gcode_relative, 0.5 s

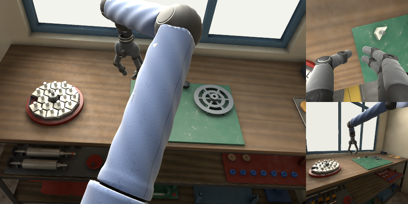R 939 -186 124, -3 -10 -99, -19 -98 11, 28, tips 0 -26 177, 15 25 178, -15 25 178. Base. Camera -4 -320 986, 67 1 -74, 9 -99 7

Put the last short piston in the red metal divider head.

G91 G1 X29.5 Y-97.9 Z-25.1 A0.3 B-0.1 C4.6 S28.4
